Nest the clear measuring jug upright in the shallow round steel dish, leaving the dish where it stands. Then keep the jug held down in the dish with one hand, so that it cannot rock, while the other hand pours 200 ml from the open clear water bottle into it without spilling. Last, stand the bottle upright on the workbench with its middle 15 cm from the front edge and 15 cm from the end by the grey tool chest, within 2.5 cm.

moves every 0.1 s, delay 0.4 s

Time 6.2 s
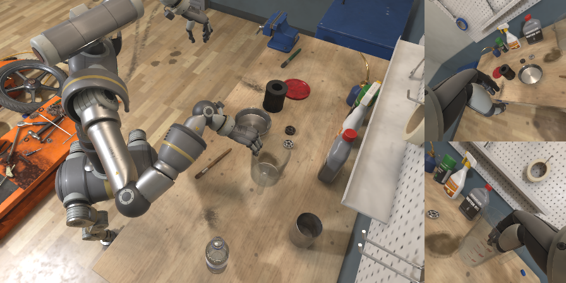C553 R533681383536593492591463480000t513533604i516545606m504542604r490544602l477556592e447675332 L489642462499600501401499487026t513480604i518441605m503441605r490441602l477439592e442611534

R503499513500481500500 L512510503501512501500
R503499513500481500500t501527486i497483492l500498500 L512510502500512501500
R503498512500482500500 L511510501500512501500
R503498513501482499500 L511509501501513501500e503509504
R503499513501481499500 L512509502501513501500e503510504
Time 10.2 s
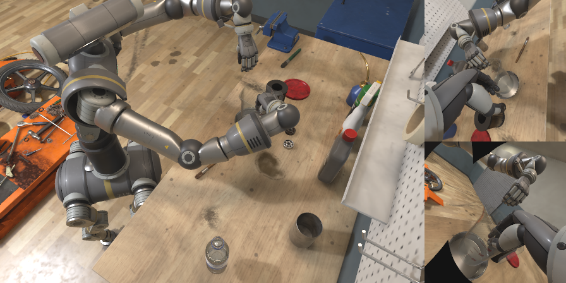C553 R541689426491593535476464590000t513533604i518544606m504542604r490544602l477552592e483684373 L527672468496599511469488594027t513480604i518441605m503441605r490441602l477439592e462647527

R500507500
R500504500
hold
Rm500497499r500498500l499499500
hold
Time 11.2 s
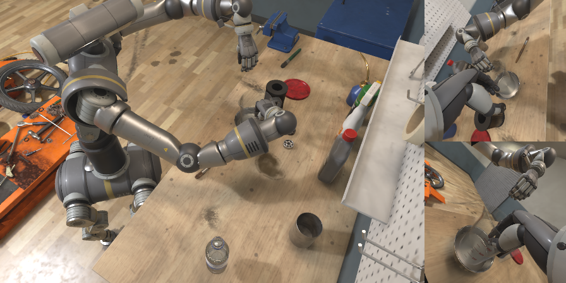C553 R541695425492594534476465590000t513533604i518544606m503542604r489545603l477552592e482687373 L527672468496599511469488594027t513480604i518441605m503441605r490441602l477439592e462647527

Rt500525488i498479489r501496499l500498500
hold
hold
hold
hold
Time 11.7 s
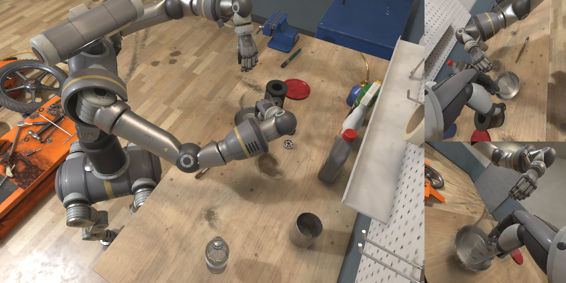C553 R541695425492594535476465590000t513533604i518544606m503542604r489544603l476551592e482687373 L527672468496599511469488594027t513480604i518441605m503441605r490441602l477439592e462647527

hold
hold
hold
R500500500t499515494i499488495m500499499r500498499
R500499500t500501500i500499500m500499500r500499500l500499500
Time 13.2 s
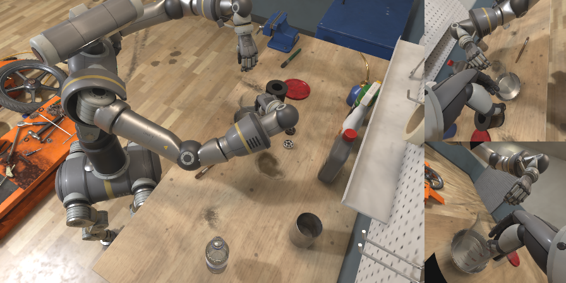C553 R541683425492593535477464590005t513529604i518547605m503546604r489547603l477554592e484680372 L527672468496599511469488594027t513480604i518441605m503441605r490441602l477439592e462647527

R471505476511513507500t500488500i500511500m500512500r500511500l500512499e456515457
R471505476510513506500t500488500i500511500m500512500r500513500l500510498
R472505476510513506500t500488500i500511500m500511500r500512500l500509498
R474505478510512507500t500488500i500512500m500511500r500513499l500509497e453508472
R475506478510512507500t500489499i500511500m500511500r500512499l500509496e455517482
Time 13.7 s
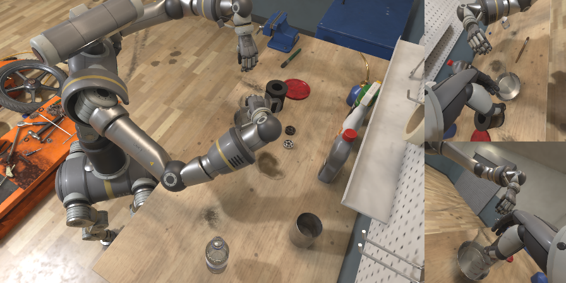C553 R528679414492585552502448586040t512512605i518565605m503565605r489565603l477570592e465690350 L527672468496599511469488594027t513480604i518441605m503441605r490441602l477439592e462647527

R476507476510513507500t500490499i500509500m500512500r500511500l500507496e455523489
R479507472510513507500i500507499r500508500
R482506470510513507500t500496499
R484506469510514507500
R485506468510514507500
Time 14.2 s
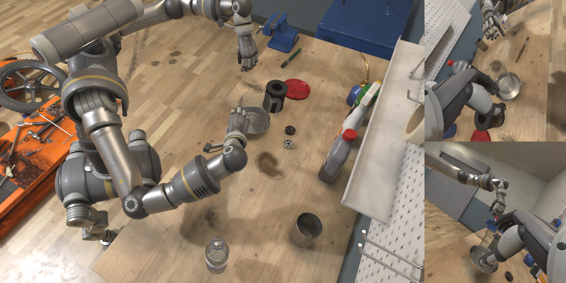C553 R513681401497573568528435571076t512495604i518584605m503583605r490584602l477584588e439697336 L527672468496599511469488594027t513480604i518441605m503441605r490441602l477439592e462648527

R486506469510513507500
R486506470510513506500
R486506470510513506500
R485505470510513507500
R485505470510514507500e468508508
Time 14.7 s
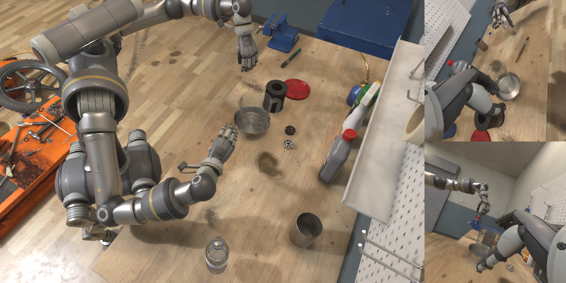C553 R504683385509559580553429547081t512489603i518589604m503589605r489590602l477585587e419710338 L527672468496599511469488594027t513480604i518441605m503441605r490441602l477439592e462647527

R485506470510514506500
R485505470510513506500
R486505471510513507500
R486506471510513507500
R485506471510514506500
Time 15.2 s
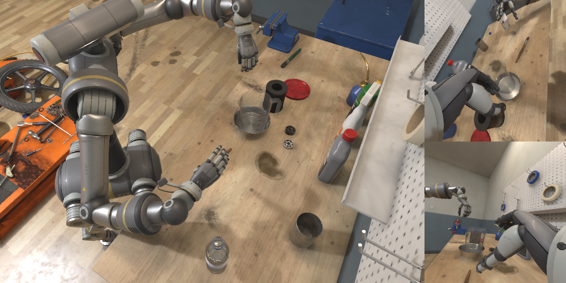C553 R497686368524545586570431516081t512489603i518589604m503589605r489590602l477585587e401717344 L527672468496599511469488594027t513480604i518441605m503441605r490441602l477439592e462647527

R485505471510514506500
R486505471510513507500l499502499e476497507
R486505470511513507500e475496507 L502503495
R485505470511514506500 L503507490
R487506470510514506500 L505510486
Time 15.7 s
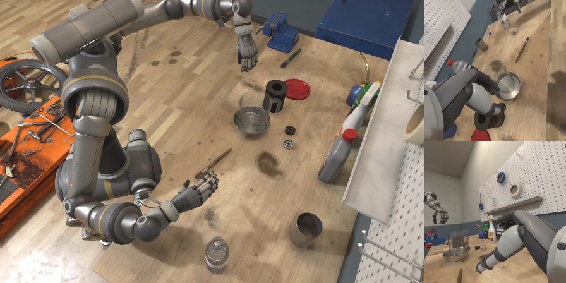C553 R489688352542532585578440484081t512489603i518589604m503589605r489590602l477586587e388719350 L527672468496599511469488594027t513480604i518441605m503441605r490441602l477439592e462647527

R491505470510513507500 L506511484
R494505467510513507500 L505512482
R498505465510514506500 L506512481
R500505465510514506500e491487493 L507512482
R500504465510514507500e491483490 L506512482
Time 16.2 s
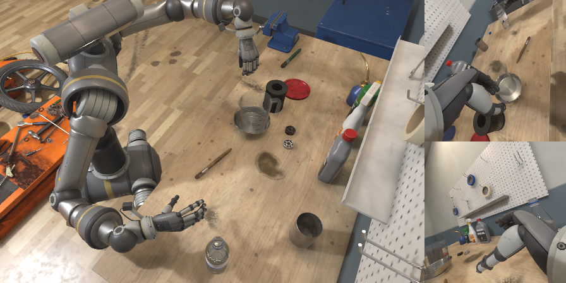C553 R482691335559523577577456454081t512489603i518589604m503589605r489590602l476588586e377716352 L529675463496599511469488594027t513480604i518441605m503441605r490441602l477439592e464649522

R500504465510514507500e491481489 L505510484
R500504465510514506500e492479488 L504508487
R501505465510514506500 L502506493
R501505466510513507500
R508511475508511506500 L500500500
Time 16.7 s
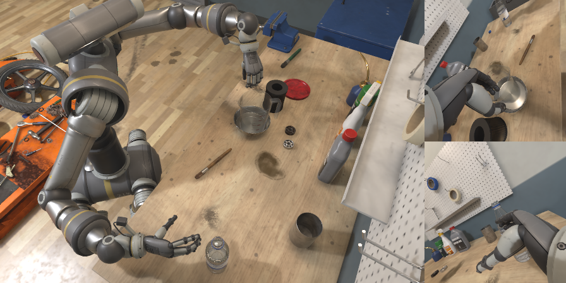C553 R482693316575517563566477428081t512489603i518589604m503589605r489590602l476588586e372709348 L532682453496599512469488594027t513480604i518441605m503441605r490441602l477439592e466652513

R517519486506509504500
R519520497504506502500
R515515504
R509508505
hold
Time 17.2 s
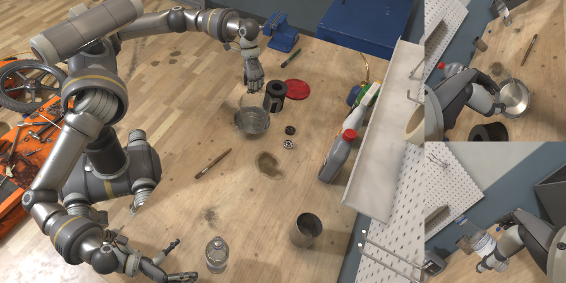C553 R485698299586517547549497413081t512489603i518589604m503589605r489590602l476588586e372698341 L533683451496599511469488594027t513480604i518441605m503441605r490441602l477439592e467652511

hold
hold
R506502503 L499507499
R512503505 L499515498
R516504507 L500519499
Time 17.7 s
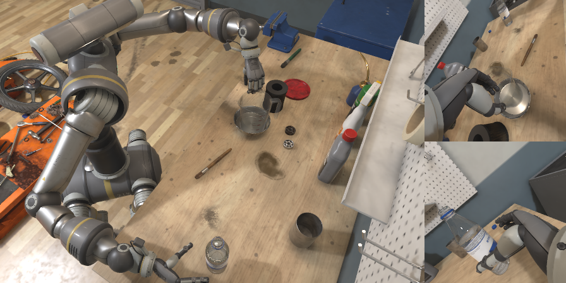C553 R491703299588517545545500411081t512489603i518589604m503589605r489590602l476588586e374698340 L533684451496599511469488594027t513480604i518441605m503441605r490441602l477439592e467652511

R516503508 L500520499
R516503508 L499520500e500508504
R517502508 L499520500e500507504
R517503508 L500519500
R516503508 L501519500
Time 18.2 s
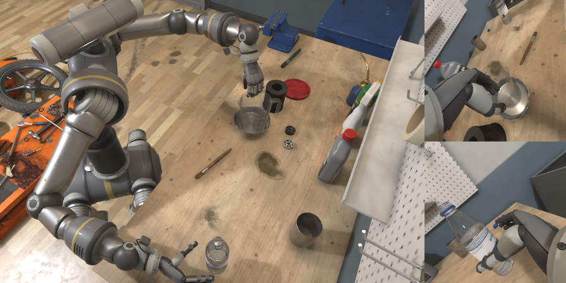C553 R496705302588517545545500411081t512489603i518589604m503589605r489590602l476588586e377697337 L532690450496599511469488594027t513480604i518441605m503441605r490441602l477439592e467657512

R514502507 L500517500
R512502506 L500514500
R507501504 L500508500
hold
hold
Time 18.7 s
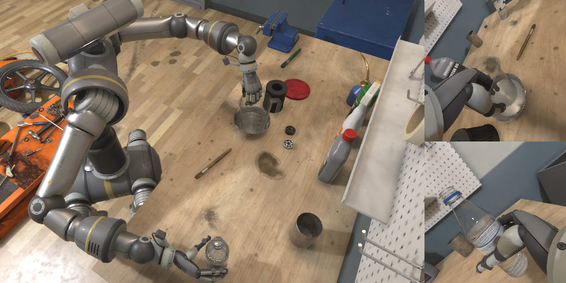C553 R505706306588517545545500411081t512489603i518589604m503589605r489590602l476588586e383692333 L532701450496599512469488594027t513480604i518441605m503441605r490441602l477439592e467661513

hold
Rt500509502m500497500r500497500l500498501 Lt500497500i500503500m500504500r500504500l500503500
Rt500512502m500493500r500493500l500495503 Lt500496500i500505500m500505500r500505500l500505500
Rt500514501m500490500r500490500l500493504 Lt500496500m500505500r500505500
Rt500512500m500489500r500489500l500493503 Lt500496500i500505500m500506500r500505500l500505500
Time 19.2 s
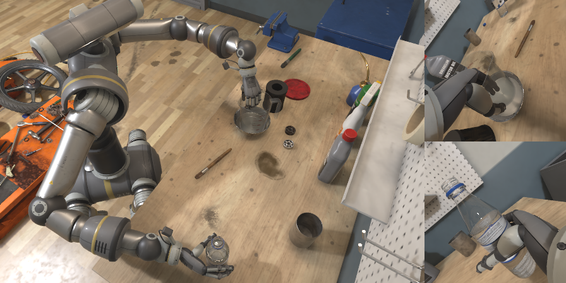C553 R507706307588517545545500411081t512489603i518589604m503589605r489590602l476588586e384690331 L532703450496599511469488594027t513480604i518441605m503441605r490441602l477439592e467663513

Rt500510500m500489500r500489500l501492503 Lt500496500i500505500m500506500r500505500l500505500
Rt500504500m500489500r500489500l500491502 Li500505500m500506500r500505500l500505500
Rt500502500m500493500r500494500l500492502 Lt500496500i500505500m500506500r500505500l500505500
Rt500509500i499496502m500502500r500503500l500502500 Lt500496500i500501500m500506500r500505500l500506500
Rt501517498i499493502m500502499r500505500 Lt500496500m500506500r500505500l500506500
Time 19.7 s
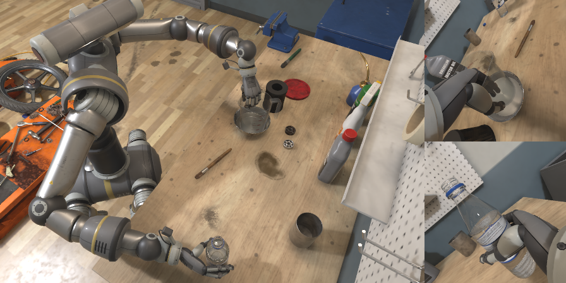C553 R507706307588517545545500411066t513505605i518589604m503578605r490578602l477580590e384690331 L532703450496599511469488594016t513476604i518447605m504447606r490447602l477445592e467663513

Rt501522497i499491502m500500499 Lt500496500r500505500l500506500
Rt500517498i500493502r500501500l500499500 Lt500496500r500504500
Rt499517497i500490502m500494500r500498500l500497501 Lt500498500i500501500r500503500
Rl500496501 Lt500494498i500504499m500503498r500504500l500503500
Rl500497501 Lt501489495i500507497m500505497
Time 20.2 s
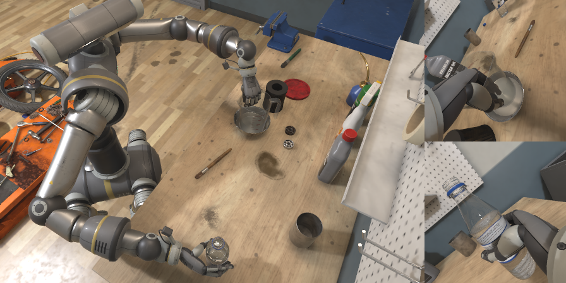C553 R507706307588517545545500411055t514511604i517585605m503573605r489576602l476579590e384690331 L532703450496599511469488594004t513470604i518450606m503456606r490454602l477453592e467663513

Ri500496501r500498500l500497501 Lt501485494i500508497m500506497
Lt501485494r501503498l501502499
Li499507498
Lt500488495i499505498m501504498r500502499
R500496500r500498500l501498501 Lt499489496r500501500
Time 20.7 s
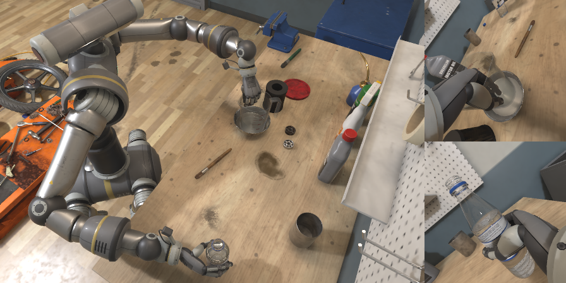C553 R507706307588517545545500411049t514514604i517579607m503571605r490575602l476576591e384690331 L532703450496599511469488594000t513468604i518452605m503458605r489459603l476457592e467663513

R500489499
R501479501 L500500500
R503469506499499500500
R509471516497496500500
R517482530494493499500
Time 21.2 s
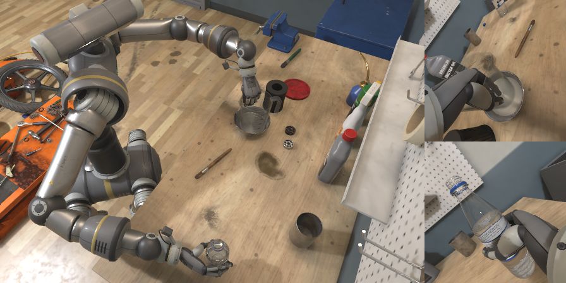C553 R507705307588517545545500411049t513514604i517581606m503571605r489574602l476576591e384688331 L532704450496599511469488594000t514468604i517453605m503458605r490460602l477459591e467663513

R522492538493491498500
R524496541493490498500
R523497541492490498500e522499495
R523498541492490499500e522502496
R523498541492490499500
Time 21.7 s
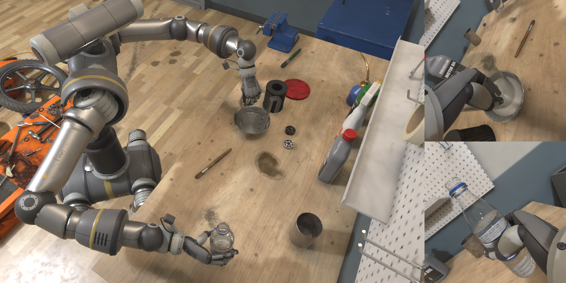C553 R512694317584519550552494415049t512514604i517581606m503571605r489574602l476576591e389673325 L532704450496599511469488594000t514468604i517453605m504458605r490460602l477459591e467663513

R523497542492490498500e527499496
R523498541492490498500e529499497
R523498541492490499500e531498498
R523499541492491499500
R523497541492491498500
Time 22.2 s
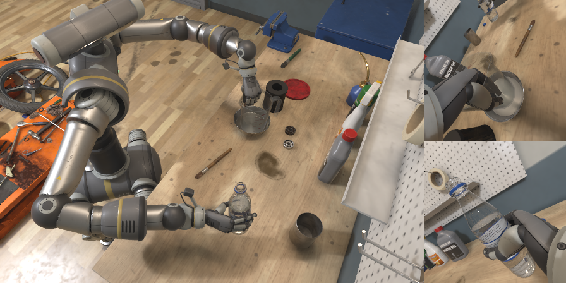C553 R525693340574525562567481428049t512514604i517581606m503571605r489574602l476576591e402673323 L532703450496599511469488594000t514468604i517453605m504458605r490460602l477459591e467663514

R523498541492490499500
R524498541493490499500
R523498541493490498500t502515498i501496501l500498501
R523497541492490498500
R523498541492491499500
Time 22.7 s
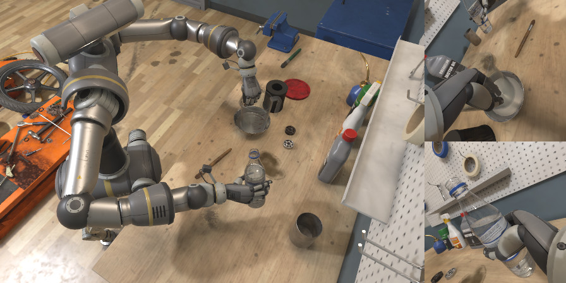C553 R537693363563532571577469445049t512514604i517581606m503571605r489574602l476576591e421670323 L532703450496599511469488594000t514468604i517453605m504458605r490460602l477459591e467663513

R523498542492491499500 Lt498489496i500504499m500503499r500502499
R523498541492490498500
R524498540492490498500
R524498541492491498500
R523497542491491497500
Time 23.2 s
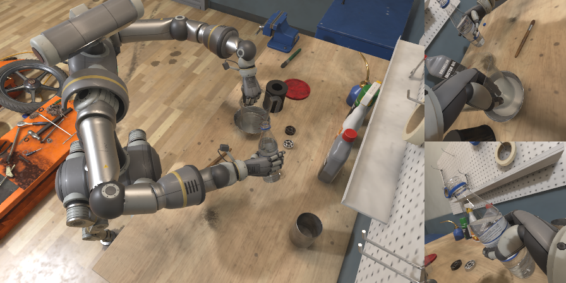C553 R549692387550541576585461465050t514514604i517582606m503571605r489573602l476575592e444660329 L532704450496599511469488594000t514468604i517453605m504458605r490460602l477459591e467663513

R518497536488492495500t499516498i501496501r500499500l501499500
R510498525486495493500
R503499514486498491500
R499498507486499489500
R498498503485500489500
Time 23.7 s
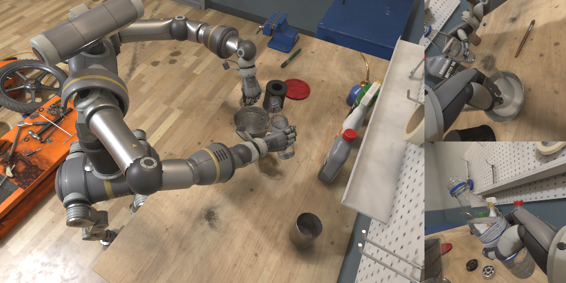C553 R562692410538551577587452488050t514513604i517582606m503571605r489573602l476575592e464653342 L532703450496599511469488594000t513468604i517452605m503458606r489460602l477459591e467663513

R500497500485500489500
R501496498486500490500
R502496496488500491500 L500501500
R502496496490500492500i501497501m501498500r500501500l501500500
R502497497493500495500
